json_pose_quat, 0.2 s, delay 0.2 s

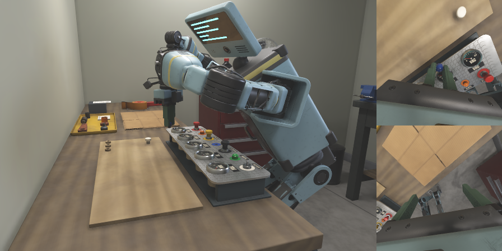R 448 -324 1077, 0 0 -100, -22 -98 0, 110. L 454 232 943, 0 0 -100, -59 -81 0, 17. Base. Camera 417 1151 1152, -3 -97 -24, -100 3 0
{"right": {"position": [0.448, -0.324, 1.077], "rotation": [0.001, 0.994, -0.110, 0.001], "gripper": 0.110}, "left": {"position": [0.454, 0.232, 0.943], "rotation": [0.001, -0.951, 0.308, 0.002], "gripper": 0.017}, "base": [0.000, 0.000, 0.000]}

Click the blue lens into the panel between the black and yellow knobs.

{"left": {"position": [0.454, 0.231, 0.943], "gripper": 0.000}, "base": [-0.019, -0.041, 0.216]}
